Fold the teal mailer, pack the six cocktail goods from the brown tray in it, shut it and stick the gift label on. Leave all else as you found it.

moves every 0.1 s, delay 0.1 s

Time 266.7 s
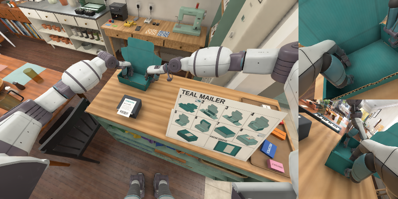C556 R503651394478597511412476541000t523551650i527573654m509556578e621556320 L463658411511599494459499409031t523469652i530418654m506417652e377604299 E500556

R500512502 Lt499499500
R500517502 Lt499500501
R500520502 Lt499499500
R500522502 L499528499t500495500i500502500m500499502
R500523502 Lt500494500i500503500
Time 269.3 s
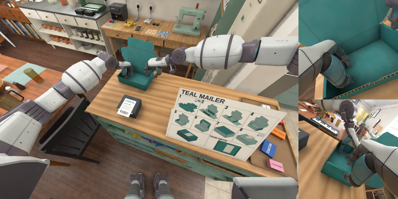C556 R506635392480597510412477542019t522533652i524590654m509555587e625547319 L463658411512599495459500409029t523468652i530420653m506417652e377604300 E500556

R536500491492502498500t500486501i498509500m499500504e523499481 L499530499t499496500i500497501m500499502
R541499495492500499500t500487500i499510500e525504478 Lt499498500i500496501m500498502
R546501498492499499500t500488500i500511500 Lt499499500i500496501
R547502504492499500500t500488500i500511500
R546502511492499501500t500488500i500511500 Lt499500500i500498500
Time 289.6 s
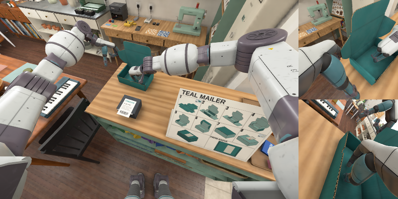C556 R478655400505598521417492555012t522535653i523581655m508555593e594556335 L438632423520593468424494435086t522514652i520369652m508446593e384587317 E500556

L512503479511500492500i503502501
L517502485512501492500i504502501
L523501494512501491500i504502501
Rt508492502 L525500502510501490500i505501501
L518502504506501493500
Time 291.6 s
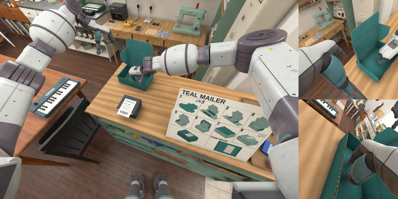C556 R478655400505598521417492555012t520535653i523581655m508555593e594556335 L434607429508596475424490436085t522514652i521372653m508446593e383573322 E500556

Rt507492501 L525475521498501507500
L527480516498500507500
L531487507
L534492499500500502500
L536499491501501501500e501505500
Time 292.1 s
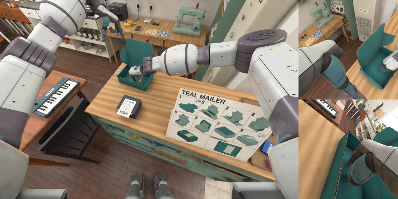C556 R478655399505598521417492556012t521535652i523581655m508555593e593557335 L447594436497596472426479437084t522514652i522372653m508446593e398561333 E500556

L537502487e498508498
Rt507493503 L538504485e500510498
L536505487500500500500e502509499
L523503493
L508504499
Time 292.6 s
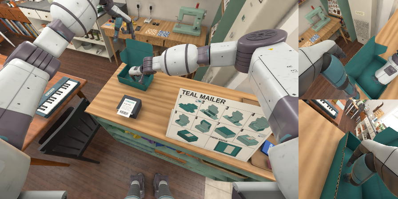C556 R478655399505598521417492555012t521535653i523581655m508555593e594556335 L467593428495596474425479437084t522514652i522372653m508446593e398565333 E500556

Rt507493502
hold
hold
hold
L500504504
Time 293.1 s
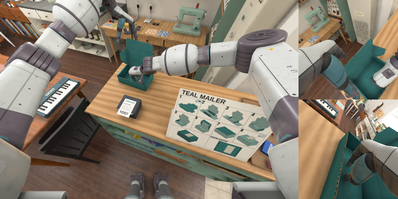C556 R478655399505598521417492556012t521535653i523581655m508555593e594556335 L469593427495596474425479437084t522514652i522372653m508446593e399566332 E500556

L500505506
hold
hold
hold
hold
hold
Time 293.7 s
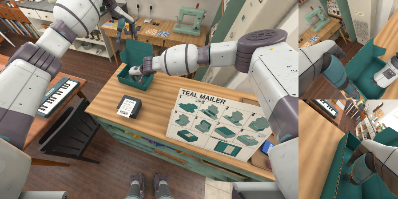C556 R478655399505598521417492556012t521536653i523581655m508555593e594556335 L469594427495596474425479437084t522514652i522372653m508446593e399566333 E500556

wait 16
Rt507493501 L493503488500500499500
L486503473
L481503465501499498500
L481502464502499497500
L480509462503500496500
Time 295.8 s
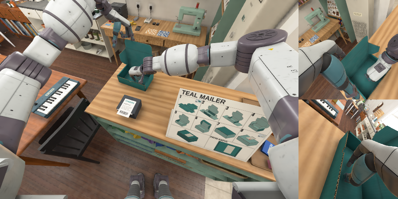C556 R478655399505598521417492556012t521535652i523581655m508555593e594556335 L464594416497597476425482436084t522514652i522372653m508446593e389570326 E500556

L480516460504500494500
L481523463504500493500i500498499
Rt507494503 L484526469503500494500e466517460
L488528479503500494500
L492529488503501494500i501498500
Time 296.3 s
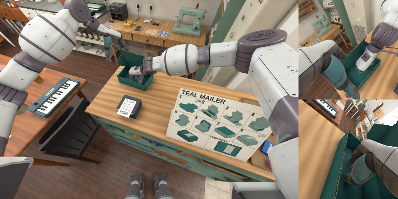C556 R478655400505598522417492555012t521535653i523581655m508555593e594557335 L455602397507599485425496434085t522514652i521371653m508446593e367581306 E500556

Rt507494502 L496531497502501495500
Rt507494502 L499530505502501496500
L504526516502500496500i501506502
L508522525502500497500i501509504
L512517532501500498500i500511504
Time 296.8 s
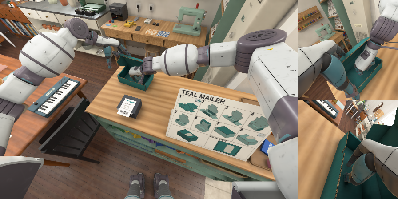C556 R478656400505598522417492555011t520537653i523581655m508555593e594557336 L456611399519598494425511435088t522514652i522365650m508446592e362588297 E500556

Rt508492502 L514513537501500498500i500509503
L515509540
L515505542i499499500m500499502
L516504542498500502500i499496499
L516504540498500503500
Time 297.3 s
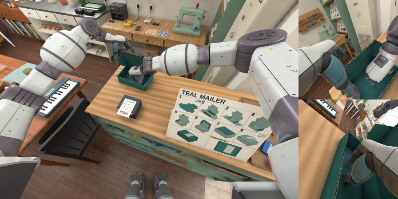C556 R478655399505598521417492556012t520536653i523581655m508555593e594556335 L464614416522597495425514435084t522514652i522373654m508446593e375591307 E500556

L511503527499500503500e520489521
L504502512
L498491503499499502500
L497482500497500503500
L498475500496500505500
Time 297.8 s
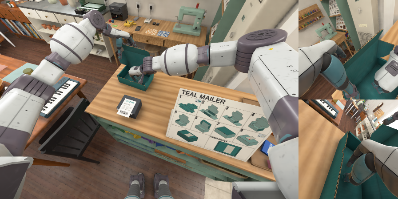C556 R478655400505598521417492556012t521536653i523581655m508555593e594556335 L467611424518598492424509435085t522514652i522371653m508445593e384587317 E500556

L500476500494500507500
L502477504493500507500
Rt507493501 L502478507493500506500
L492475500496500504500
L479469491498500502500
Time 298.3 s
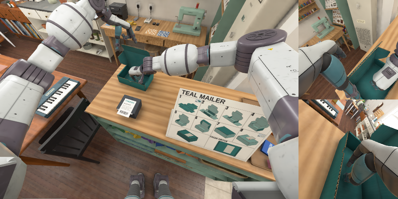C556 R478655400504598521417492555012t521536653i523581655m508555593e593557335 L467598423507598483424494435085t522514652i522371653m508445593e388576324 E500556

L472466485
L473469486
L483483493
L495496500
hold
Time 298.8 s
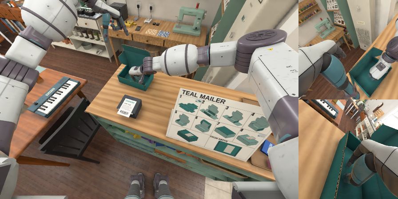C556 R478656400505598522417492555012t521535652i523581655m508555593e594557335 L456583417506598483424493435086t522514652i522371653m508445593e380569321 E500556

Rt507494503 L501503504
L500503503500500500500t500493502i500502501
L501503501502498499500t500490501i500505501e493501495
L504503499505495498500t500491501i500504501
L506502499506494497500t500495500i500503501
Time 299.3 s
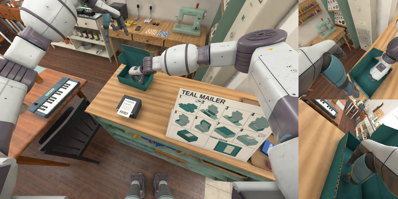C556 R478655400504598521417492556012t521536653i523581655m508555593e594556335 L457583416507599485426495433076t522506653i522375654m508445593e379569320 E500556

L507502499506495496500t500495500i500505501
L507503499506495497500t500495500i500507501
L508503498506494497500t500495500
L507503498506494497500t500495500i500503500
L507503499506495496500t500495500i500503499
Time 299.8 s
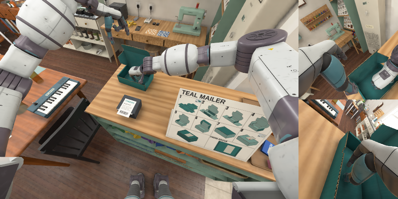C556 R478655399504598521417492555011t521536653i523581655m508555593e594556335 L461582414514599498433508426065t522499653i522382655m508445593e373574315 E500556

L507503499506495496500t500495500
L506503499506494497500t500495500i500503500
L507503498506494497500t500495500i500506500
L508503498506495497500t500495500i500506500
L507503499506495497500t500496500i500505500
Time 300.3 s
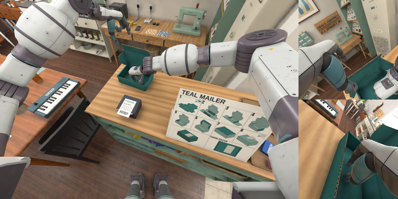C556 R478655399505598521417492555011t521536653i523581655m508555593e594556335 L465582412519598511442520421054t522491653i522389655m508445593e369578309 E500556

Rt506492501 L507503499506494497500t500496500i500505500
L507504499506494497500t500496500i500506500
L507503499506495497500t500496500
L507503499506495497500t499496500i499505500
L507503499506495497500t499496500i499505500
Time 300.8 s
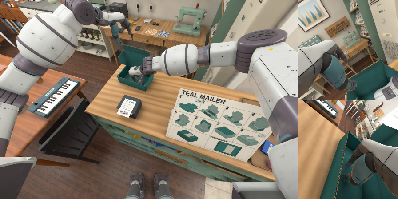C556 R478655399504598521417492555012t521535653i523581655m508555593e594557335 L469582410523594524452533419044t522486653i522396654m508445593e367583304 E500556

L505506500t500496500i500505500
Rt507493502 L502509502t500496500i500505500
L500510503500500500500t500497500i500505500
Rt507494503 L499510503t500497500i500505500
L499507503t500497500i500505500
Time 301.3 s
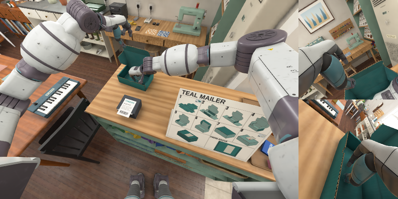C556 R478655399504598521417492556012t521535652i523581655m508555593e594557335 L471584409524593529456537419035t521480653i521404655m508445593e366587302 E500556

Lt500496500i500505500
Lt500496500i500505500
Lt500496500i500505500
Lt500496500i500505500
Rt507493501 Lt500496500i500505500
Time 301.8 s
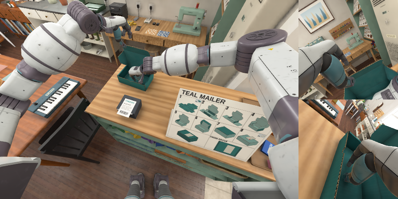C556 R478655399505598521417492556011t521536654i523581655m508555593e594556335 L471585409524593529455537419027t521475653i522411655m508445593e366587302 E500556

Lt500496500i500505500
Lt500496500i500505500
Lt500496500i501505500
Rt507493502 Lt500496500i501505500
Lt500496500i501505500
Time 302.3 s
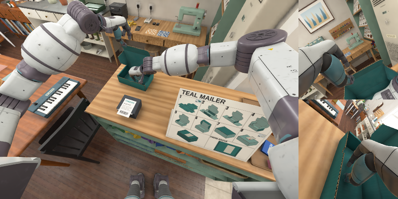C556 R478655399505598521417492556012t521536653i523581655m508555593e594557335 L471585409524593529455537419017t521469653i523418655m508445593e366587302 E500556

Lt500495500i500505500
Lt500495500i500505500
Lt500495500i500505500
Lt500495500i501505500
Lt500495500i501505500
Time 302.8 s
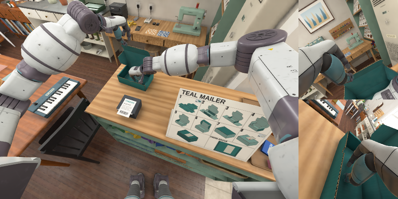C556 R478655399505598521417492556012t521536653i523581655m508555593e594557335 L471585409524593529455537419007t522463653i524425655m508445593e366587302 E500556

Lt500495500i501505500
Lt500495500i501505500
Lt500495500i501505500
Lt500495500i500505500
Lt500495500
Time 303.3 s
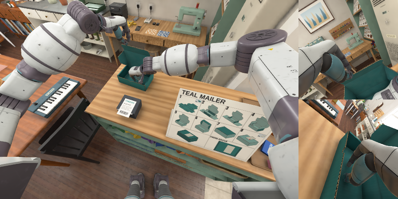C556 R478655399505598521417492556012t521536653i523581655m508555593e594557335 L471585409524593529455537419000t522455653i525433655m508445593e366587302 E500556

L500503505t500495500
L501504506t499499500
L501510506t501491497i502510497m500500498
Rt507494503 L501517505t501483494i503517494m500501496e499504497
L500521504t503475490i505525489
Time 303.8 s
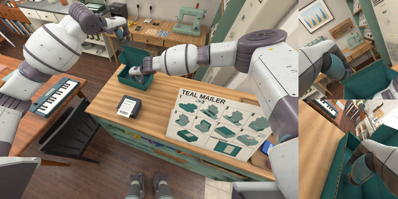C556 R478655399504598521417492556012t521536653i523581655m508555593e593557335 L471587410524593529455537419000t522451653i525436655m508445592e367588302 E500556

L500520505m500500496
L503515512m500500496
L506510519t505466484i507533483m500500496
Rt508493501 L508509523m500500496
L508512524m501500496
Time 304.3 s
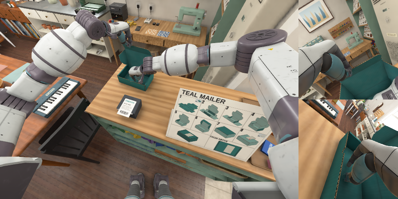C556 R478655400505598522417492555011t520536654i523581655m508555593e594557335 L473592415524592530455538419000t520450653i525437655m508446586e369590303 E500556

L507516523m501500496
L506520521i507534482m500500496
Rt507492502 L506525520
L505528520t505468485m500499498
L505532519t505472488i506529486
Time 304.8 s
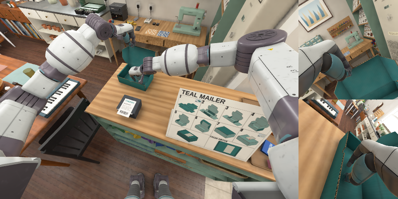C556 R478655400505598522417492555011t520536653i523581655m508555593e593557335 L478599424524592529455537419000t520450653i525437655m509446580e376592308 E500556

L505535519t504476491i505525489m500499500
Rt507491502 L504535518t503481493i504521491m500500501
L504531516500499500500t503485495i503516494m500500502e509508502
L502521511t502489497i502511496m500501503
L500509506t501496499i500502499m500501505
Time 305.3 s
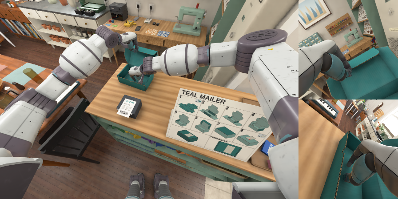C556 R478655399504598522417492555012t520536653i523581655m508555593e594557335 L481613430524593529456537419000t520451653i526437655m509445581e382597309 E500556

L498494502498500501500t501498500i499498501m500501507
L497482499496500502500m500500507
Rt508492502 L497473496495500502500m500500506
L496472494495500503500m500500504
L496470493494500503500
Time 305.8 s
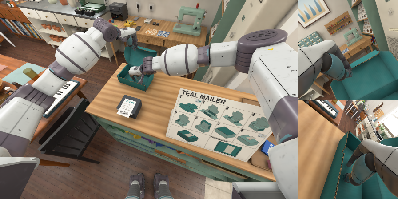C556 R478655399504598522417492556012t520535653i523581655m508555593e594557335 L479605428522594525455533417000t520452654i525436655m509446590e381594311 E500556

L496469493493500503500m500500502
L496466494491500504500t501496499i500501500
Rt507493502 L496466495491500505500
L498477498493500504500t501493498i501504499m500500499
Lt502486495i502513495m500500497
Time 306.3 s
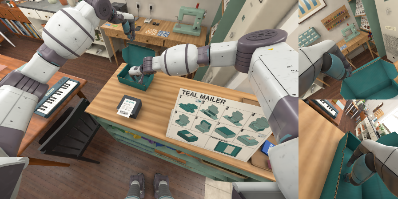C556 R478655399504598522417492555012t521535653i523581655m508555593e594557335 L477587423515598514453519414000t521451654i525434655m509446593e381582317 E500556

Lt502485495i502514495m500500496
Lt503484494i503516494m500500496
Lt504477491i504523490m500500496
Lt504477491m500500496
R502517500 L498503503t504476490i504525489m500500496
